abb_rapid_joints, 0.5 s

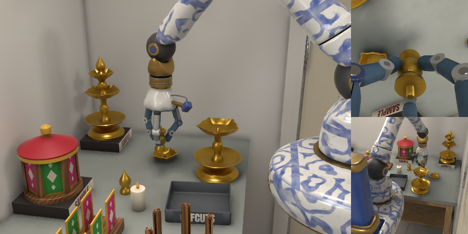R joints 14 37 -2 103 2 38 -49, 524 -126 107, 4 -1 -100, 84 54 3, 23, tips 0 -19 146, 17 10 146, -17 10 146. Torso joints 537. Base. Camera 237 842 555, 23 -91 -36, -97 -24 -2
MoveAbsJ [13.7,37.5,-1.9,102.6,1.7,37.6,-49.2], vmax, fine, tool0;
g_MoveTo 22.9;
Set_thumb [0.0,-18.8,145.6];
Set_index [17.2,9.8,145.8];
Set_middle [-16.8,10.5,145.6];
Set_torso [537.4];
Set_base [0.0,0.0,0.0];

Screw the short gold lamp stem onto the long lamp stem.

MoveAbsJ [23.4,17.0,6.7,123.1,-5.5,24.0,-78.8], vmax, fine, tool0;
g_MoveTo 8.0;
Set_thumb [0.0,4.4,132.1];
Set_index [-11.9,-7.3,124.6];
Set_middle [10.5,-7.3,125.6];
Set_base [-0.1,-0.1,0.0];
